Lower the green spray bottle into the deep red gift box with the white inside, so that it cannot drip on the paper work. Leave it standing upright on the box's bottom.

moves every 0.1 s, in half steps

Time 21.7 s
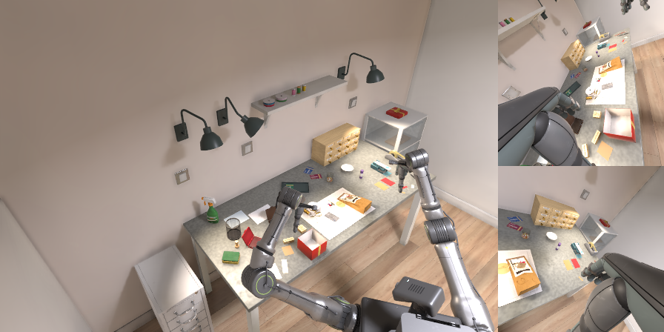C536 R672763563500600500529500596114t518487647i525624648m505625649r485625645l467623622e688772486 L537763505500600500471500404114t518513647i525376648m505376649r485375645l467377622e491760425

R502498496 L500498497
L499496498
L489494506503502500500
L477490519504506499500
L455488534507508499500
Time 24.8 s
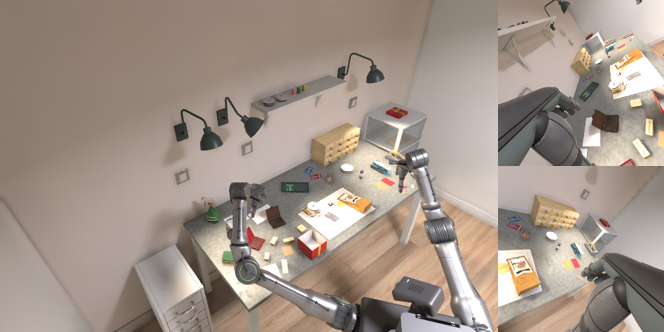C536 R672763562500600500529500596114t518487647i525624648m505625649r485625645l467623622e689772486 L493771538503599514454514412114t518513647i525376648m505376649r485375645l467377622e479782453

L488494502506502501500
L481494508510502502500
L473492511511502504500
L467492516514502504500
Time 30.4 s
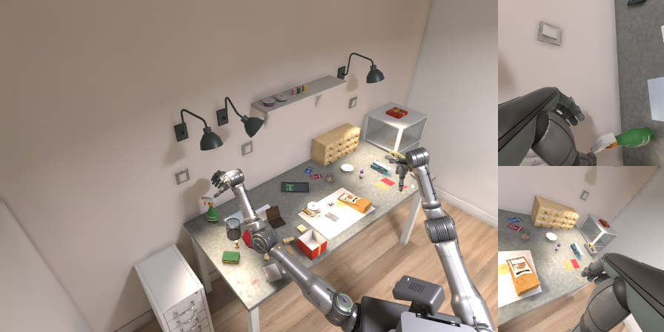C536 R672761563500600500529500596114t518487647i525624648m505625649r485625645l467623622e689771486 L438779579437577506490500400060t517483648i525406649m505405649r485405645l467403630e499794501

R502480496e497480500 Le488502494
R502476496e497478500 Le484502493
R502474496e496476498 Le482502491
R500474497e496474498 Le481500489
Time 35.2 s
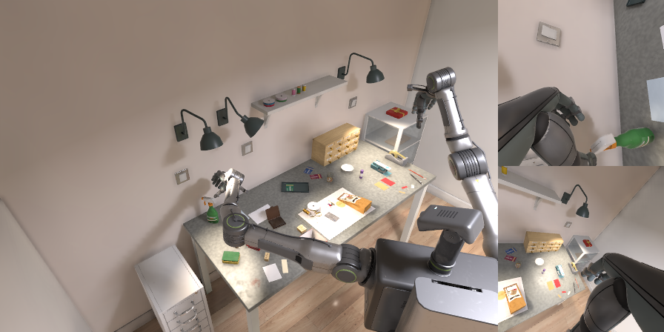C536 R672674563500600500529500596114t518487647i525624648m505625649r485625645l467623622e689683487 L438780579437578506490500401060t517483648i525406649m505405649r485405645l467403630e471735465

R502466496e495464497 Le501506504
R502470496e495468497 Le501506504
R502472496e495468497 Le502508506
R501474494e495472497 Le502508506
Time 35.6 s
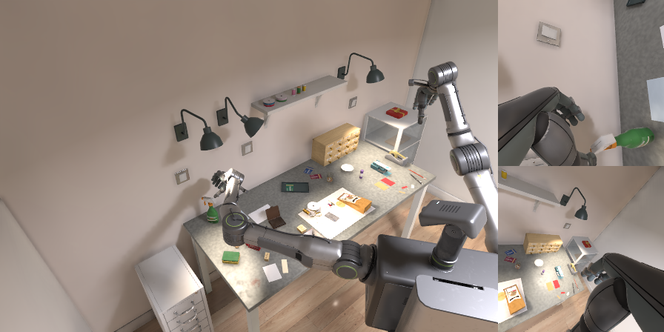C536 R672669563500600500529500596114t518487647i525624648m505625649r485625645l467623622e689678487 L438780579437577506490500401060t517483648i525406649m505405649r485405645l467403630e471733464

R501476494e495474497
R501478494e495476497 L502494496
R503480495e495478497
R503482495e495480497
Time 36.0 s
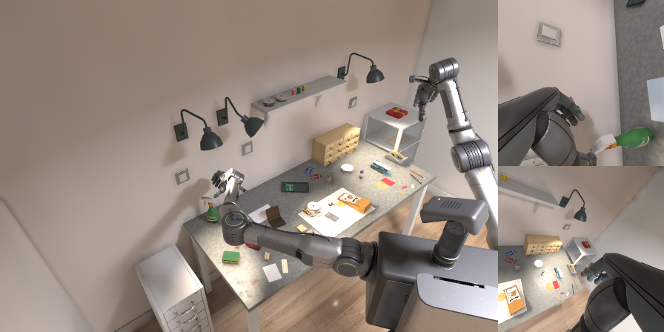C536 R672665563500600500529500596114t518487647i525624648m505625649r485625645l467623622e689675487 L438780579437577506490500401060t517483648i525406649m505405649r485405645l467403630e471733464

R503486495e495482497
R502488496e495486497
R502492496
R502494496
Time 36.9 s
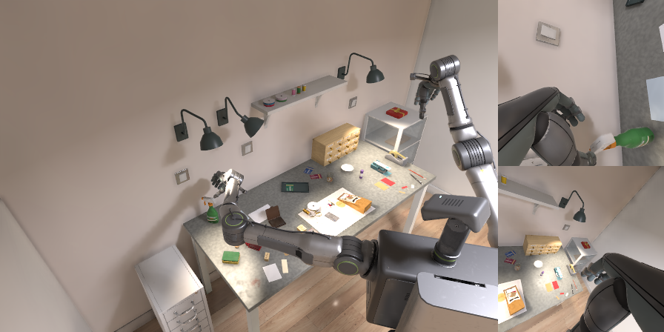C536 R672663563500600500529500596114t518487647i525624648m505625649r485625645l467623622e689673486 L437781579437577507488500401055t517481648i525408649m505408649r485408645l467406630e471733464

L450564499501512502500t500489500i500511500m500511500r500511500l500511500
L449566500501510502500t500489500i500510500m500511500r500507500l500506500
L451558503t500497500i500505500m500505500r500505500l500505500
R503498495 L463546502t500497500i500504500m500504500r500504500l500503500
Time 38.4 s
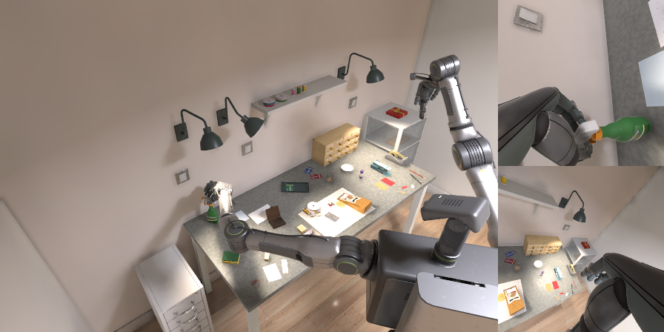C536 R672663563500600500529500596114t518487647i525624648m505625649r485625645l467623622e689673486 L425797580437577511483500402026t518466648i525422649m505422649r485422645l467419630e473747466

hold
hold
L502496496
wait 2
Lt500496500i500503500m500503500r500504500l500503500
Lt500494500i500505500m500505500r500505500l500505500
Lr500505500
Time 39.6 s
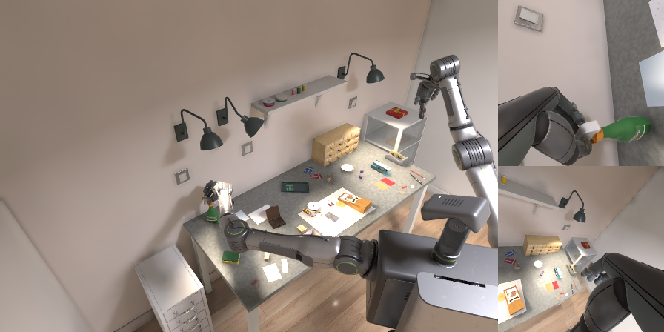C536 R672663563500600500529500596114t518487647i525624648m505625649r485625645l467623622e689673486 L425796580437577511483500402018t518463649i525428650m504426649r485431645l467427630e473746466

Lt504466486i499514494m501509496
Lt505458479i499522491m501512494
Lt505461481i499523491r501507497
Lt504462482i499524490m500514494
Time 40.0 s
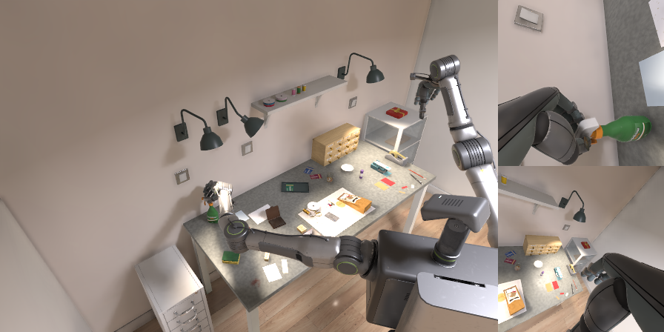C536 R672663563500600500529500596114t518487647i525624648m505625649r485625645l467623622e689673486 L425796580437577511483500402013t519457647i526427649m505426649r485431645l467430630e473746466

Li498525490
hold
hold
hold
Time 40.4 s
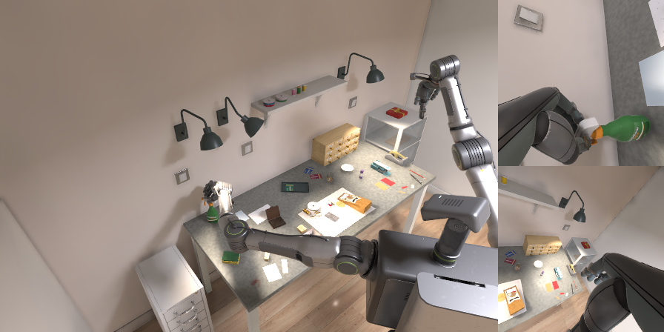C536 R672663563500600500529500596114t518487647i525624648m505625649r485625645l467623622e689673486 L425796580437577511483500402013t519457647i524427649m504427649r486433644l467430630e473746466

hold
hold
hold
R502494496 L503494497
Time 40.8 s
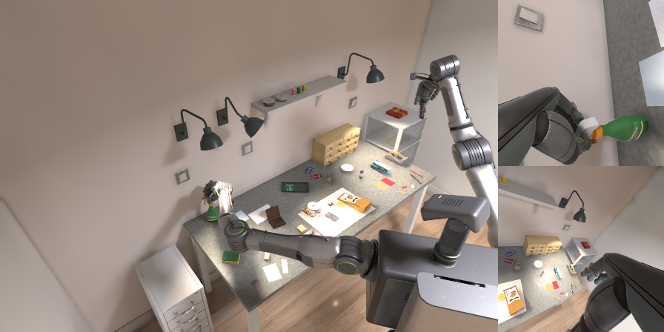C536 R672663563500600500529500596114t518487647i525624648m505625649r485625645l467623622e689673486 L425796580437577511483500402013t519457647i524427649m504427649r486433644l467430630e473746466

R502484496e493484498 L503484497t502463482e505496506
R501468494e494468499 L503466497e505480506
R502450493e494452499 L502446496e503460507
R504436492e491432492 L502426496e503446507
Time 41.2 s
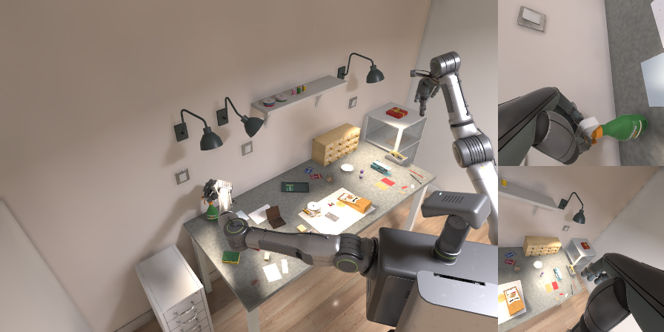C536 R672659563500600500529500596114t518487647i525624648m505625649r485625645l467623622e689669486 L425793580437577511483500402013t520458647i524426649m504428649r486434644l468430630e473743466

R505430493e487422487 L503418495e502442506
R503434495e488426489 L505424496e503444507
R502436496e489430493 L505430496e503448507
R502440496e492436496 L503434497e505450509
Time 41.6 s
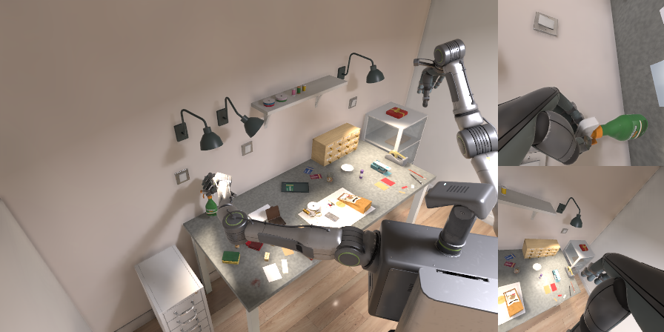C536 R672649563500600500529500596114t518487647i525624648m505625649r485625645l467623622e688657485 L425782580437577511483500402013t520457647i524426649m504428649r486434644l468430630e472732466

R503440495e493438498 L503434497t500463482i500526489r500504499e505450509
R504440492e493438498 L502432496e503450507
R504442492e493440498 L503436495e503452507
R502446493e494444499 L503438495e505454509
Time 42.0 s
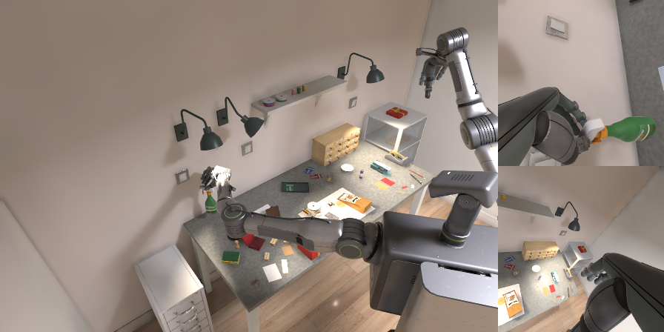C536 R672639563500600500529500596114t518487647i525624648m505625649r485625645l467623622e688648485 L425772581437577511483500402000t516442641i527437646m504434646r486436644l468430630e472722466

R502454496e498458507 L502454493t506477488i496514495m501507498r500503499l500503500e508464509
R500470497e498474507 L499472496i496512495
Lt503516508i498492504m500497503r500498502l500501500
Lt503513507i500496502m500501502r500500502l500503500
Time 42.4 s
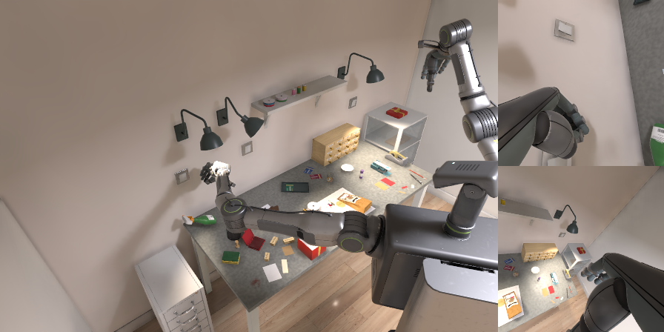C536 R672633563500600500529500596114t518487647i525624648m505625649r485625645l467623622e689643487 L425766580437577511483500402000t514440642i525437647m505433648r485438643l468432630e473717466

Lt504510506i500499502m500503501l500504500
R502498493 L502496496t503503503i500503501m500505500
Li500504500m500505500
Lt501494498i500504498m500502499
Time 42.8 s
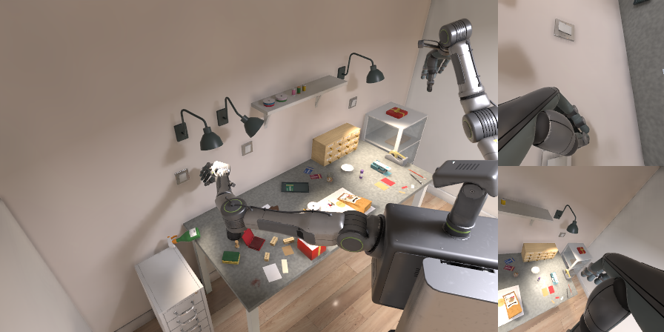C536 R672633563500600500529500596114t518487647i525624648m505625649r485625645l467623622e689643487 L425767580437577511483500402000t518450648i525436650m505437649r486439645l468436630e473717466

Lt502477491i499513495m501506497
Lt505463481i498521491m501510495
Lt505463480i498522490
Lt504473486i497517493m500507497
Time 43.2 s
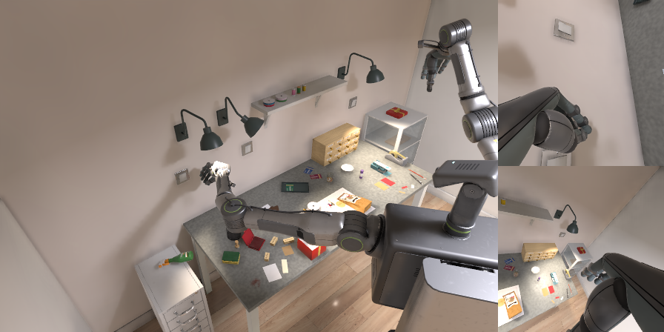C536 R672633563500600500529500596114t518487647i525624648m505625649r485625645l467623622e689643487 L425767580437577511483500402000t518439644i530440648m505439648r486439645l468436630e473717466

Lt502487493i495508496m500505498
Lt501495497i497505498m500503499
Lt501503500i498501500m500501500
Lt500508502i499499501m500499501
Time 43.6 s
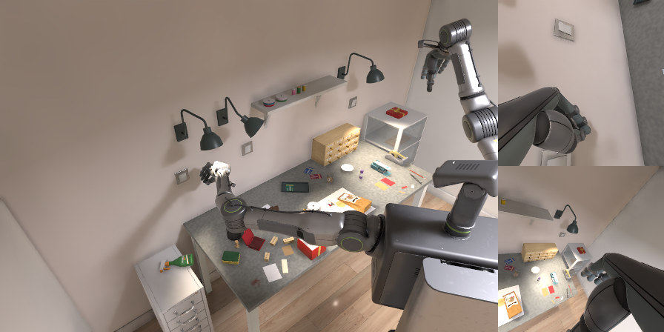C536 R672633563500600500529500596114t518487647i525624648m505625649r485625645l467623622e689643487 L425767580437577511483500402000t516440644i527438649m504439648r486439645l468436630e473717466

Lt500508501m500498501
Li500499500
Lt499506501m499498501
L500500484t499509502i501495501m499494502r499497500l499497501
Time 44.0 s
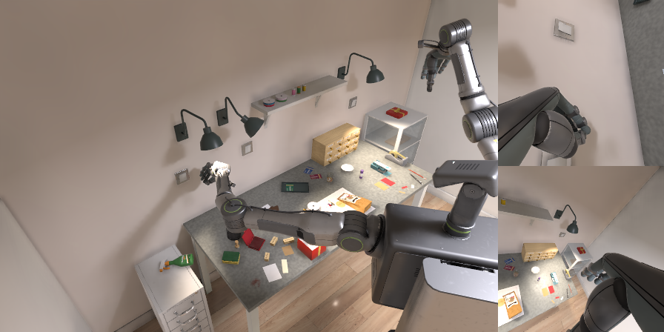C536 R672633563500600500529500596114t518487647i525624648m505625649r485625645l467623622e689643487 L425767580437577511483500402000t516444643i527437650m504440648r486439645l468436630e473717466

L496508467499498498500t499523503i502484503m499487502r499489501l497486502
L491518441500494497500t499535503i503471503m498471503r500476501l498475501
L486526419501488494500t500533501i501473500m500472501r501474500l500476500
L482534399501482492500i499480499m501481499r501482499l501484499
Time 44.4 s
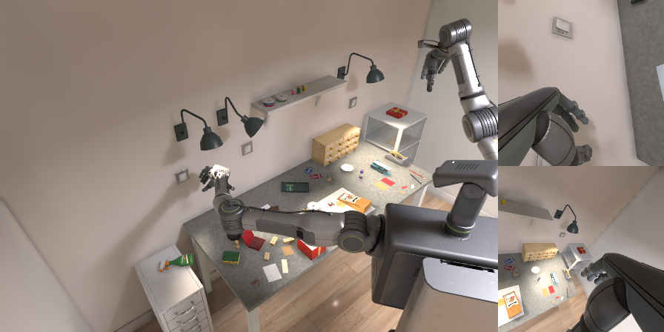C536 R672633563500600500529500596114t518487647i525624648m505625649r485625645l467623622e689643487 L424769574438578510485500401046t515476647i530411653m502413652r485417646l465414631e470713460

L479540388500480490500t501509500i497492498m502491498r500488499l502489499
L478544381500478490500i497498498r500493500l501493499
L478544381498478488500t501500501
L478544381498478488500i499501499m501500499
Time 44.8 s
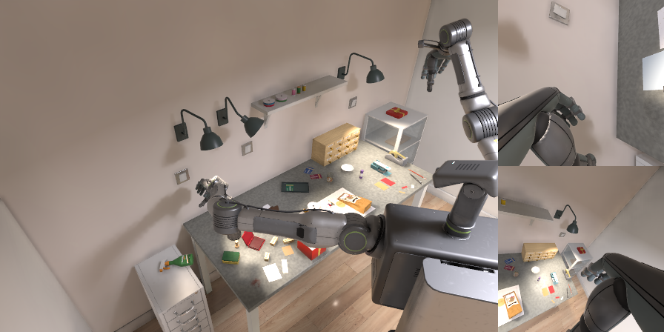C536 R672633563500600500529500596114t518487647i525624648m505625649r485625645l467623622e689643487 L420777556441581503497501400063t516485647i526404650m504404650r485405645l467403630e466701450

L479540385498480488500t501499501
L481538394498482491500t501499500
L487530410499486493500i499501500
L492522429499490496500t501499500
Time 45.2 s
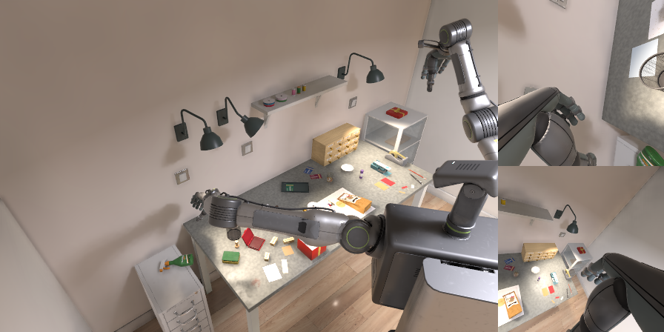C536 R672633563500600500529500596114t518487647i525624648m505625649r485625645l467623622e689643487 L417784539445584497506501400061t517484648i526405650m505405649r486405645l467402630e466691445

L496510454
hold
hold
hold
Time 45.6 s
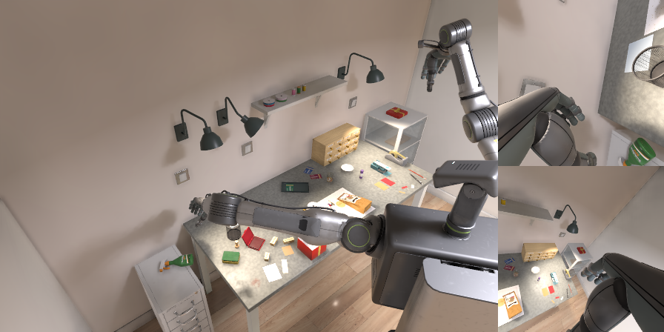C536 R672633563500600500529500596114t518487647i525624648m505625649r485625645l467623622e689643487 L416786534446584496509500400060t517483648i525405650m505405649r486405645l467402630e466688445

hold
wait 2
L504494492
L502492490
hold
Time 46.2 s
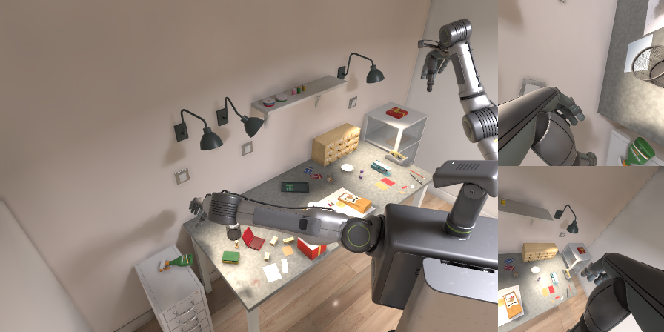C536 R672633563500600500529500596114t518487647i525624648m505625649r485625645l467623622e689643487 L416786534446584495509500400060t517483648i525405650m505405649r486405645l467402630e466687445

hold
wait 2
Lt500501500i500499500
Lt500506501i501492501m500496500r500506498l500501500
Lt500516501i502482501m501487501r500524487l503518498
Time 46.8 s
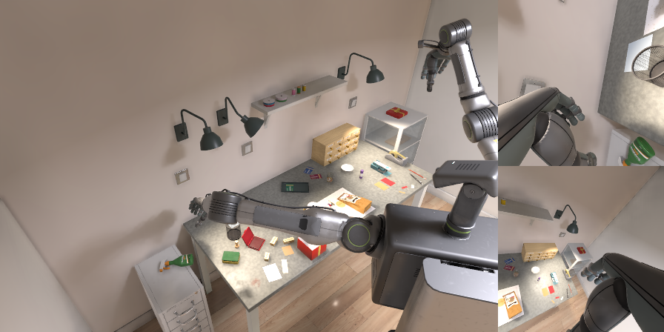C536 R672633563500600500529500596114t518487647i525624648m505625649r485625645l467623622e689643487 L416786534446584495509500400063t517485648i525403650m505404649r486406645l467402630e466687445

Lt500524500i502479500m502477501r502545461l506542483
Lt501523498i502482499m503476500r503540442l507549457
Li501489498m502483499l505532447
Li501493499r501504476l502510460
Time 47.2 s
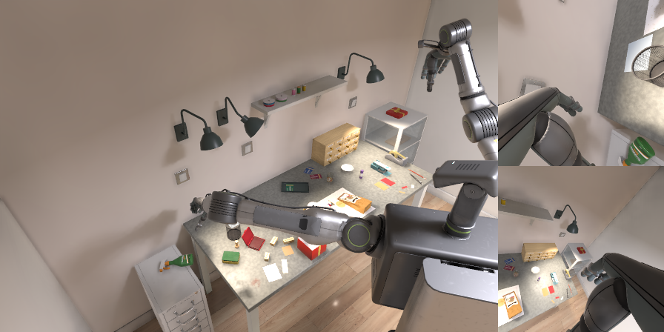C536 R672633563500600500529500596114t518487647i525624648m505625649r485625645l467623622e689643487 L416786534446584495509500400114t518511647i528379649m507378650r488453589l475455590e466687445

Ll501500485
Lt500501500r500500497l501500497
Lr500500497l500500498
L501492492t500492501i500502500m500503500r500499496l500499497
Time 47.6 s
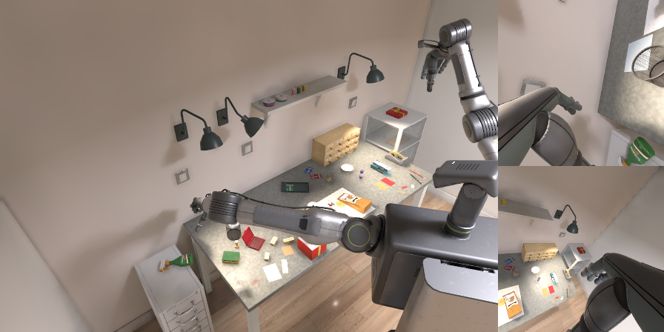C536 R672633563500600500529500596114t518487647i525624648m505625649r485625645l467623622e689643487 L416786534446584495509500400114t518513647i528377649m508375649r488453582l475455573e466687445

L492484491499498496500t500491501i500505500m500507500
L484478490499498493500i500508500m500510500l500499499
L477472490497496490500t500495500i500506499m500510500
L474470493498496488500t500496500m500505500
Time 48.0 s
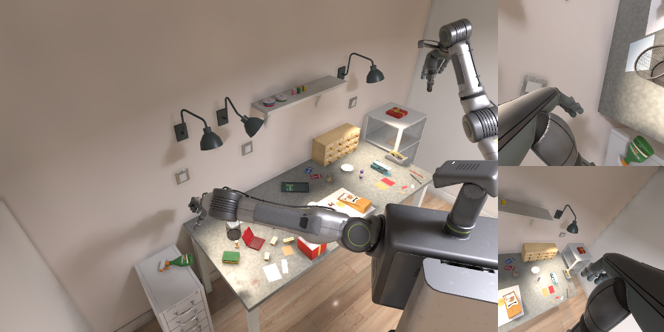C536 R672633563500600500529500596114t518487647i525624648m505625649r485625645l467623622e689643487 L414784533449586494510499400100t518504648i528387650m508385649r488452579l475454571e467684447

L471466495501496489500i500499499m500503500
L468466495504498489500
L465466492505498491500i500501500
L465466492507498492500i500502500
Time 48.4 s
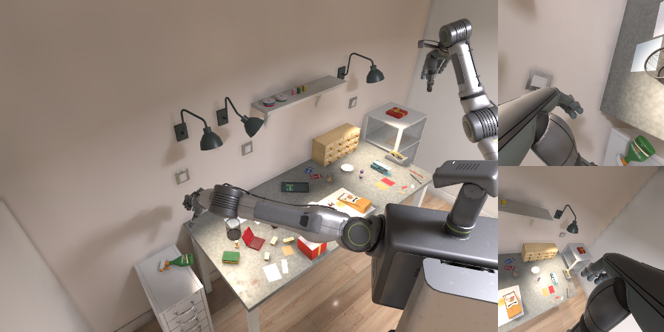C536 R672633563500600500529500596114t518487647i525624648m505625649r485625645l467623622e689643487 L408780533455589494511499401095t518501648i528387649m507388649r488452579l475454571e467682448

L462466492508496494500
L461466493511496494500
L460466491512496496500
L458466490513498494500
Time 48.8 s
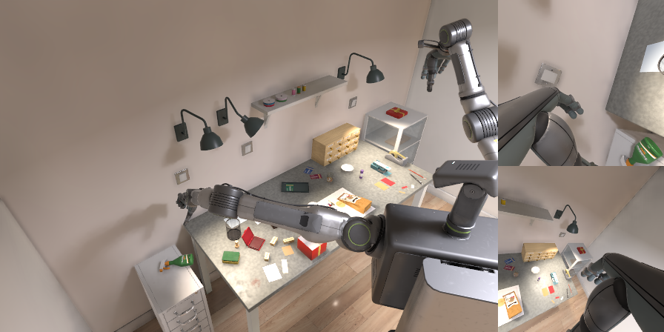C536 R672633563500600500529500596114t518487647i525624648m505625649r485625645l467623622e689643487 L402776533458591497513503401094t518501648i528389649m507388649r488452579l475454571e467682448

L459466487515498496500
L458466483513500497500
L461462480509502498500
L467456478502504496500
